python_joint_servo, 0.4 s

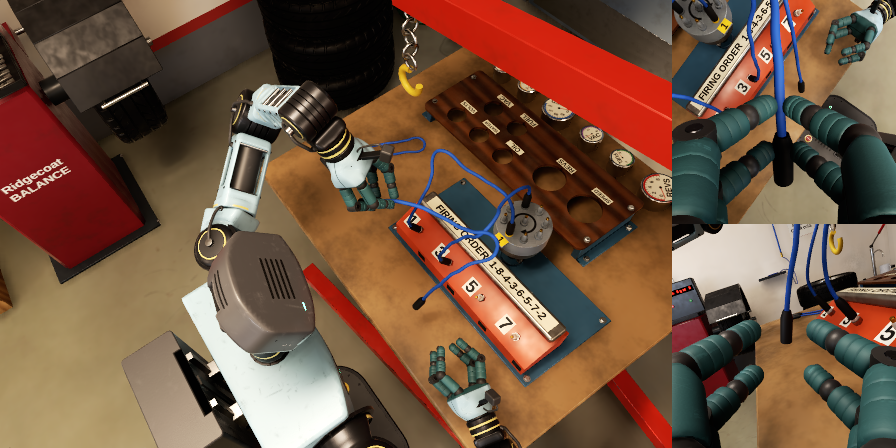R joints 70 78 -121 120 27 51 129, 335 -114 131, 21 97 14, 94 -17 -29, 30, tips 18 -23 131, 19 23 131, -19 23 131, -19 -23 131. L joints 108 45 -49 116 -64 104 -62, 342 100 434, 27 -38 -88, -82 -57 0, 3, tips 18 7 132, 19 -12 132, -19 -13 130, -19 11 130. Torso joints 658. Base. Camera 81 -326 1215, 19 48 -86, 83 -55 -12
right.servo_j([1.217, 1.366, -2.104, 2.092, 0.468, 0.898, 2.249])
right.gripper.move(0.030)
right.move_thumb(0.018, -0.023, 0.131)
right.move_index(0.019, 0.023, 0.131)
right.move_middle(-0.019, 0.023, 0.131)
right.move_ring(-0.019, -0.023, 0.131)
left.servo_j([1.882, 0.787, -0.861, 2.023, -1.115, 1.812, -1.078])
left.gripper.move(0.003)
left.move_thumb(0.018, 0.007, 0.132)
left.move_index(0.019, -0.012, 0.132)
left.move_middle(-0.019, -0.013, 0.130)
left.move_ring(-0.019, 0.011, 0.130)
torso.move(0.658)
base.move(0.000, 0.000, 0.000)

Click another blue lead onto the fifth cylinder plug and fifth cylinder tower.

right.servo_j([1.175, 1.209, -2.020, 2.120, 0.630, 0.749, 2.148])
right.move_index(0.019, 0.022, 0.131)
right.move_ring(-0.019, -0.024, 0.131)
left.servo_j([1.882, 0.788, -0.860, 2.024, -1.115, 1.811, -1.078])
left.gripper.move(0.000)
left.move_thumb(0.018, -0.029, 0.104)
left.move_index(0.019, 0.036, 0.087)
left.move_middle(-0.019, 0.031, 0.092)
left.move_ring(-0.019, -0.032, 0.092)
